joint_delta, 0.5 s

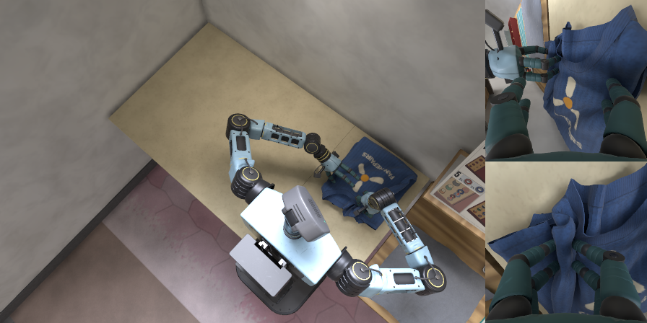R joints 59 49 -77 122 68 -83 -5, 385 -119 57, 4 14 -99, 26 96 14, 18, tips 19 -18 130, 19 16 130, -19 16 130, -19 -16 130. L joints 57 54 -81 116 102 -36 -46, 402 10 103, 4 -82 -57, -3 57 -82, 112, tips 19 66 131, 19 -66 131, -19 -66 131, -19 66 131. Torso joints 671. Base. Camera -130 -108 1700, 18 29 -94, 69 -72 -9

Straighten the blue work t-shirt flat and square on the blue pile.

R499510502505502502495482t500531483i500457470m500456469r500543470 Lt500501500i500501500m500500500r500503500 B500500500
